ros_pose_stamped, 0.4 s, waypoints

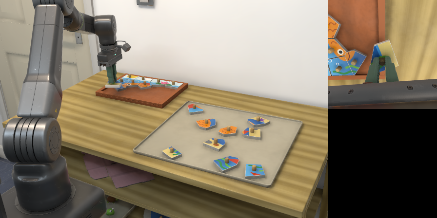R 656 214 86, 0 -1 -100, -99 -12 0, 11. Base. Camera -525 -791 683, 76 49 -44, 52 -85 -5
pose: {position: {x: 0.6561, y: 0.2143, z: 0.0864}, orientation: {x: 0.748, y: -0.664, z: 0.001, w: 0.004}}
gripper: {position: 0.0112}
base: {forward: 0.0000, left: 0.0000, turn_left: 0.000}

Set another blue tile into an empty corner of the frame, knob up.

pose: {position: {x: 0.6869, y: 0.2592, z: 0.0690}, orientation: {x: 0.642, y: -0.767, z: 0.003, w: 0.001}}
gripper: {position: 0.0073}
base: {forward: 0.0001, left: -0.0001, turn_left: 0.000}
